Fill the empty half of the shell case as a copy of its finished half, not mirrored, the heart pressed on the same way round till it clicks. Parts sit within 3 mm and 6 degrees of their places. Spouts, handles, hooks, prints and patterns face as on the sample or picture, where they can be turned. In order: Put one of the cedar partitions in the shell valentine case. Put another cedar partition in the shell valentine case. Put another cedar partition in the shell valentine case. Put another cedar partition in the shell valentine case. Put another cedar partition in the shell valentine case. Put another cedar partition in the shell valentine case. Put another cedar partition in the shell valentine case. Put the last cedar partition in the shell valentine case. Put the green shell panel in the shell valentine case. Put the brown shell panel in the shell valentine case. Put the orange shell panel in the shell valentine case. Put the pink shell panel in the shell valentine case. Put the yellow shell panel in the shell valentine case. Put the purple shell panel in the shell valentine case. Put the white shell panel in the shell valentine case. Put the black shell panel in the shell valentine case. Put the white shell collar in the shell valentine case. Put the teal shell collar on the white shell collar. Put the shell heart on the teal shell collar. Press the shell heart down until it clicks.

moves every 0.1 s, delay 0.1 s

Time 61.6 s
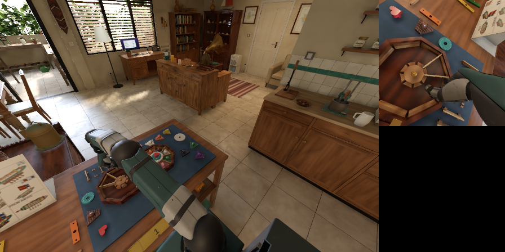C538 R385672384549580535432560457000t551545618i521545619m505540564e444587329

R491500525504452501500
R490500524505452501500
R488499522505453500500
R487498522506453500500
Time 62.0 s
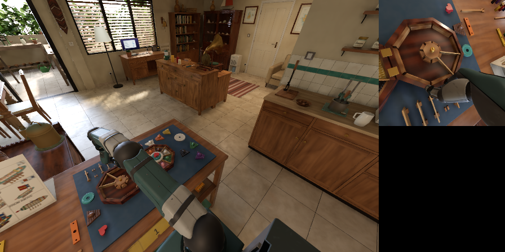C538 R380672395514578561472562427000t551545618i521545619m505540564e444590331

R486499520506454499500
R487499517506457499500
R490500512505466499500
R493501508504477500500
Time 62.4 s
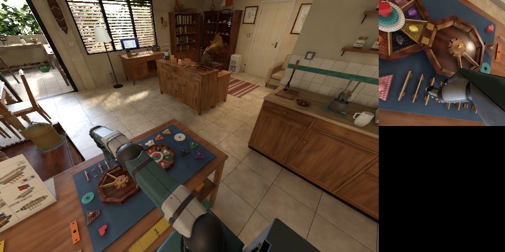C538 R373671403473573563521568430000t551545618i521545619m505540564e444595333

R496506504502488500500
R498512501501495500500
R500513500
R500508500
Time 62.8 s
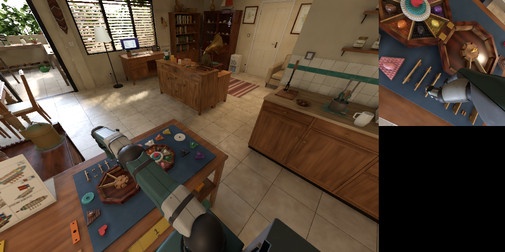C538 R370674405460571558536570439000t551545618i521545619m505540564e444598334

R500504500
hold
hold
hold
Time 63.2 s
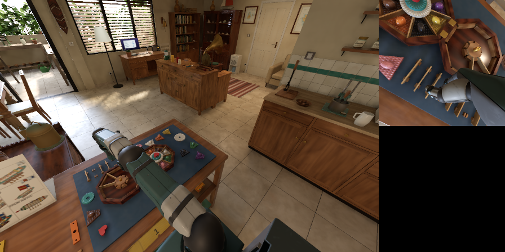C538 R370676405460571558536570439000t551545618i521545619m505540564e444599334

R501503500t500497500
R501507500
R501513500
R501517500t500501500
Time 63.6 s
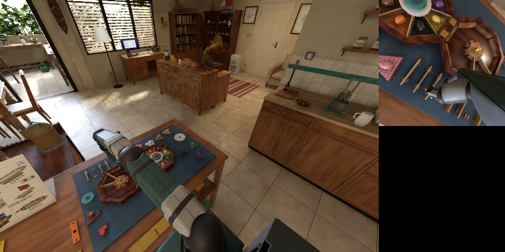C538 R371678405460571558536570439000t551543618i521545619m505540564e443600334

R500519500t500502499
R500518500
R500515500t500501500
R500511500t500501500
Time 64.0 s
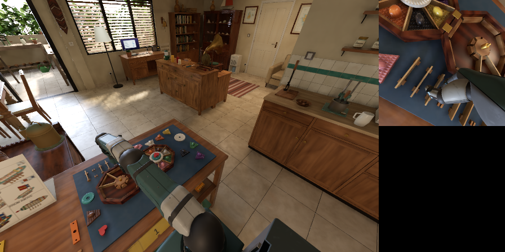C538 R371685405460571558536570439000t551545617i521545619m505540564e443604334

R501507501
R502504502t501500500
R503501502500501500500t500499500
R503500502
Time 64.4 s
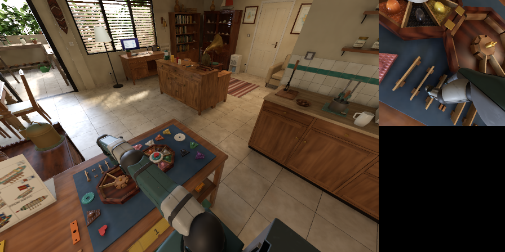C538 R371688406460571558536570439000t551545618i521545619m505540564e443606335

R502500502t500499500
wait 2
Ri500501501
Rt495503501
hold
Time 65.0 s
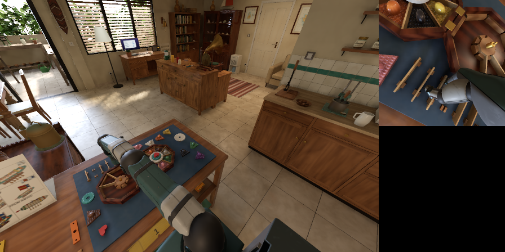C538 R372688406460571558536570438000t551544618i521545619m505540564e443606335

Rt495502501
Rt495500501
Rt495500501
Rt495500501
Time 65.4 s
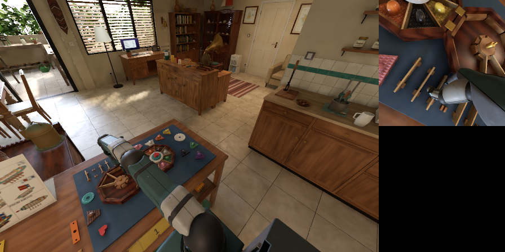C538 R372688406460571558536570438000t546547619i521545620m505540564e443606335

Rt495502500
Rt495504499
Rt495504499
Rt495505499
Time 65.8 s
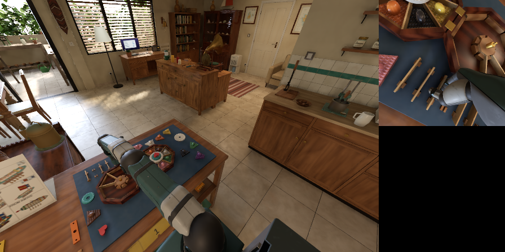C538 R372688406460571558535570438000t540548619i521545620m505540564e443606335

Rt496506498
Rt496506498
hold
Rt497504499
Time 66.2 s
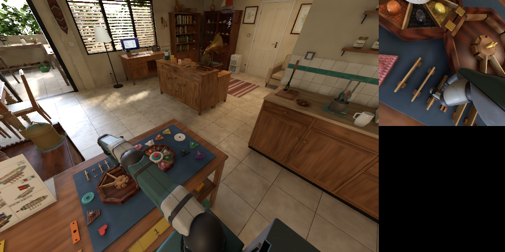C538 R372688406460571558536570438000t538549619i521546620m505540564e443606335

R501500500t497503499
R501499500
R500498500
R500496500
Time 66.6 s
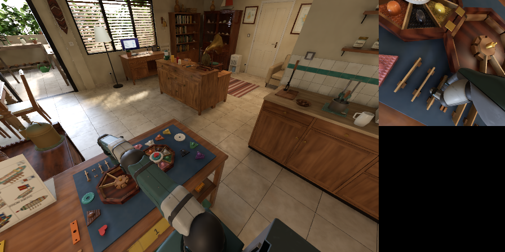C538 R372688406460571558536570438000t538549619i521546620m505540564e443606335

R500494500
R501493501
R501490501
R500487500
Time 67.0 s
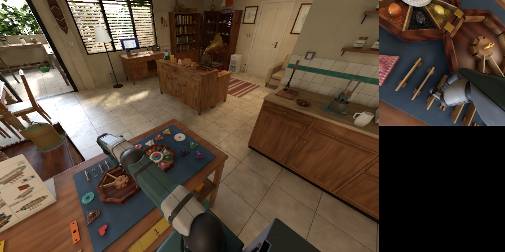C538 R372686406460571558536570438000t538550619i521546621m505540564e443604335

R500485500
R500488500
R500493499
hold
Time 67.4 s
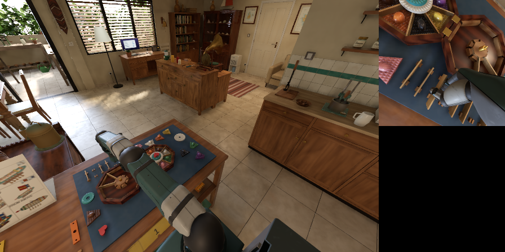C538 R372681406460571558535570438000t538550619i521547621m505540564e444601335

hold
hold
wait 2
R501500501
hold
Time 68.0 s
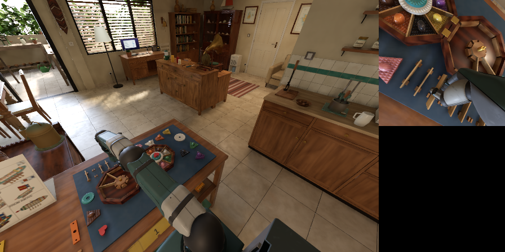C538 R372680406460571558536570438000t538550619i521547621m505540564e444600334

hold
hold
R500496501
R500491500
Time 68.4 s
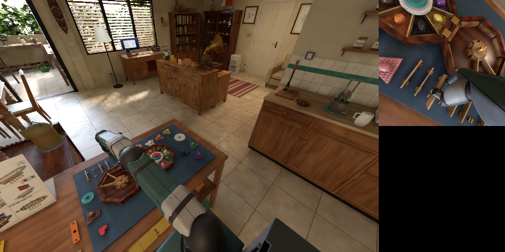C538 R372680406460571558536570438000t538550619i521547621m505540564e444600335

R501481497500502500500
R502475492499506500500
R506475479498514501500
R510483464497523502500
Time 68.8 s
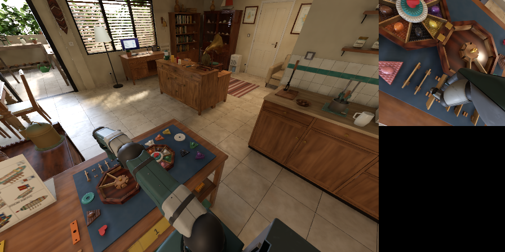C538 R373672404463571560532570436000t538550619i521547621m505540564e444595333

R513491448495532502500
R515497440494538502500
R515501434494540502500
R515502433494540502500
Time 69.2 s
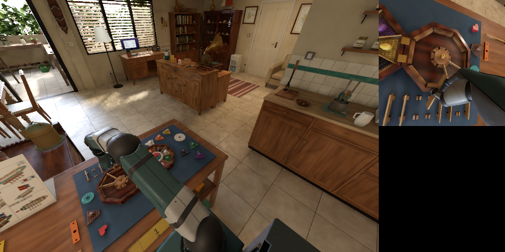C538 R378669386486574566502567425000t538550619i521547621m505540564e446576324

R513501434494539502500
R511501438495536501500
R508501451496528501500
R505502466497519500500
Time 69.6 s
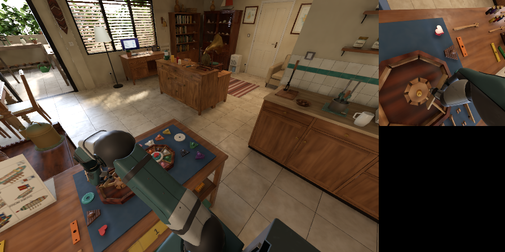C538 R385670357521579557456560433000t538550619i521547621m505540564e449563313

R502505482498510500500
R501509493
R500508499
R500506500
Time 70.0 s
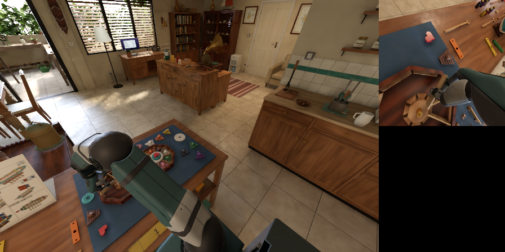C538 R387672350528580553448559438000t538550619i521547621m505540564e449561309

hold
R500501500
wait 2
R500505502500501500500
R500510504
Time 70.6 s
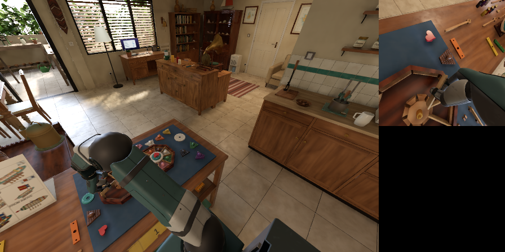C538 R387673350528580553448559438000t538550619i521547621m505540564e448562309

R500513504
R501512503
R500510500
R499507498
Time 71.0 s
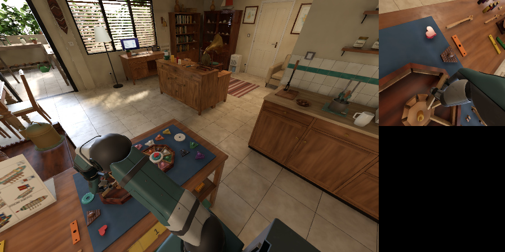C538 R387678351528580552447559438000t538550619i521547621m505540564e446565311

R499505498
R500504499
R500502499
R499500498
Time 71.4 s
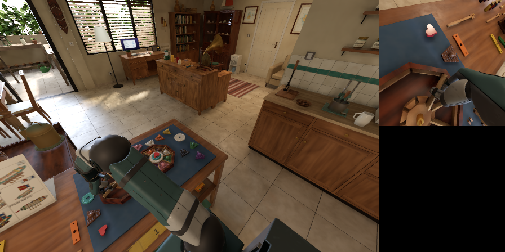C538 R386680351528580553447559439000t538550619i521547621m505540564e445566311

R499499497500499500500
R499500497
hold
R500501500
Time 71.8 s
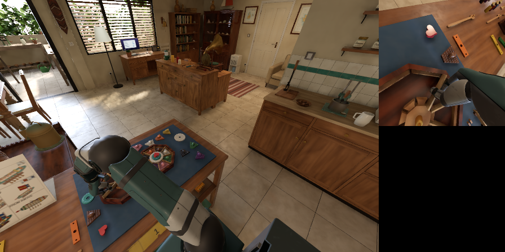C538 R386680350528580553448559438000t538550619i521547621m505540564e445566311

R500501500
hold
hold
hold
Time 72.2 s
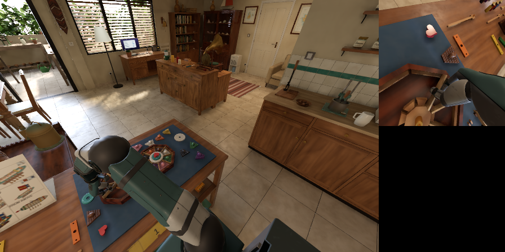C538 R386681350528580553448559438000t538550619i521547621m505540564e445566311

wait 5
R500501499
R499503499
R500504500
R500505500
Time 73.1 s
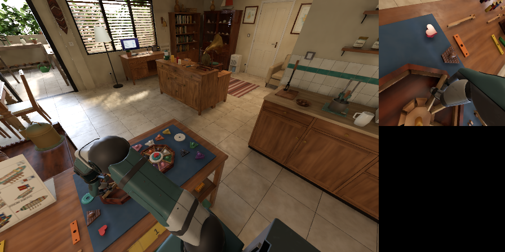C538 R386681350528580553448559438000t538550619i521546620m505540564e445566311

R501505499
R501507499
R501508499
R501508499
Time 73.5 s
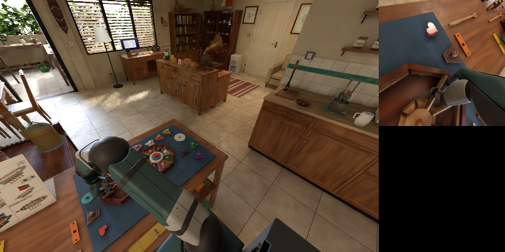C538 R386684350528580553448559438000t538550619i521546620m505540564e444567311

R501505499
hold
hold
hold
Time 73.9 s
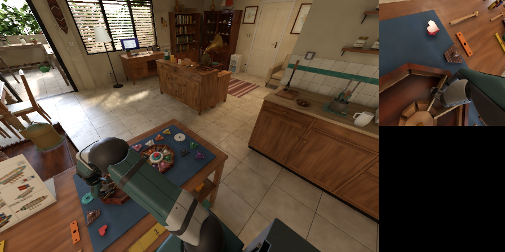C538 R386685350528580553448559438000t538550619i521546620m505540564e444568311

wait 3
Rt512493500i500499499
Rt516490500i500498498
Rt516487501
Rt513498497i499498498
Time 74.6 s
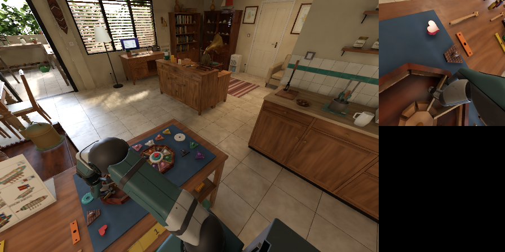C538 R386685350528580553448559438000t547545619i521545619m505540564e444568311

Rt508504496i499499499
Rt503507496i499500500
Rt499505498i500502502
Ri501503503
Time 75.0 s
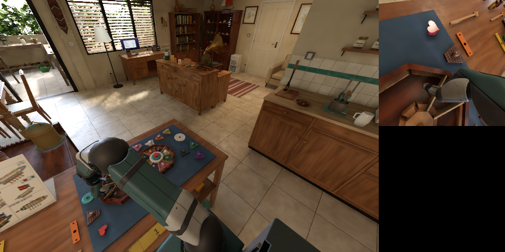C538 R386685350528580553448559438000t559544616i520544618m505540564e444568311

Ri502503503
Ri502502502
Ri502500500
Ri501498498
Ri499497496
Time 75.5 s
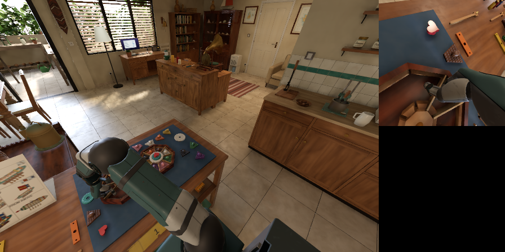C538 R386685350528580553448559438000t557546615i522547621m505540564e444568311

R500500501i498496496
R500499501i498496496
R499497501i499497498
R499494500t498500501i500501501
R499492500t496499502i500503503
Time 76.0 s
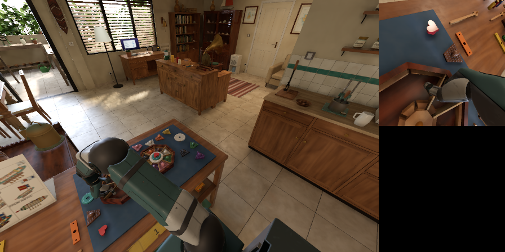C538 R386685350528580553448559438000t557546615i520542616m505540564e443569312

R500490501t495499502
R500483506500498500500t496499502
R499477515501493500500
R498478532502484499500t498500501
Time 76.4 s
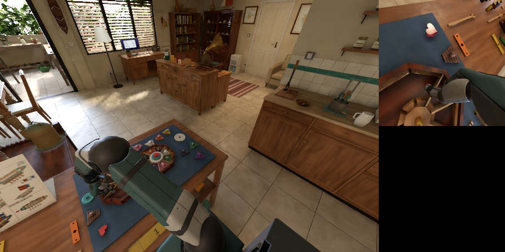C538 R386681351527580553448559438000t553545617i520545619m505540564e445566311

R497484549503476499500
R495492563504468498500
R494496570505464498500
R494499572505462498500
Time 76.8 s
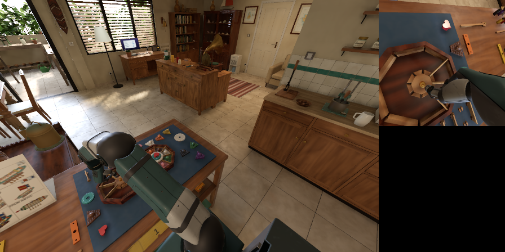C538 R384673369510578562471562427000t551545618i520545619m505540564e447569317

R493499572506461498500
R492499568506461498500
R492499562505464498500
R494499548504472498500
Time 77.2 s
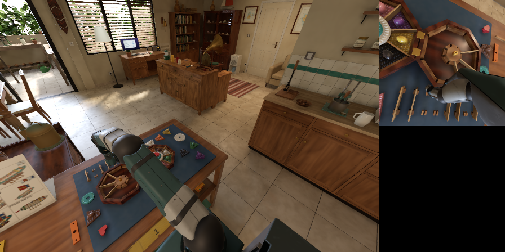C538 R380673398478573565514568428000t551546618i520545619m505540564e447583330

R496501533503481499500
R497505517502490500500
R499509507
R500509502501499501500
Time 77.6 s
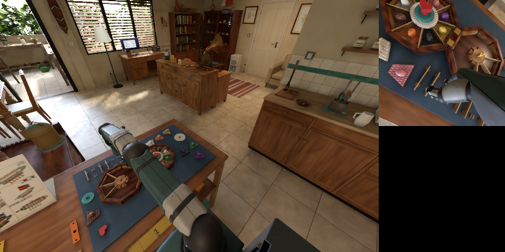C538 R377673412461572558536570438000t551546618i520545619m505540564e447599337

R500507500
hold
hold
hold
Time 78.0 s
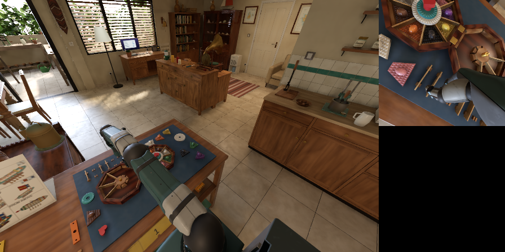C538 R377676413460571558536571439000t551546618i520545619m505540564e447599337

R501503499t500497501
R502507499
R503513499
R503517499
